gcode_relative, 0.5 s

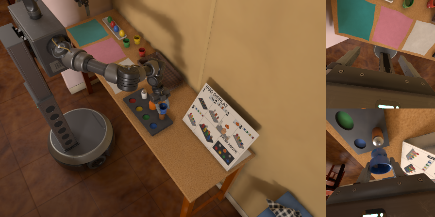R 408 -643 144, -3 -42 -91, 100 -9 1, 51. L 385 201 352, 0 0 -100, 0 -100 0, 110. Camera -174 -1389 1486, 35 46 -82, 80 -60 1

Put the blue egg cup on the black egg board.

T1 G91 G1 X-63.9 Y-0.5 Z-41.4 A0.0 B0.0 C0.0 S48.5
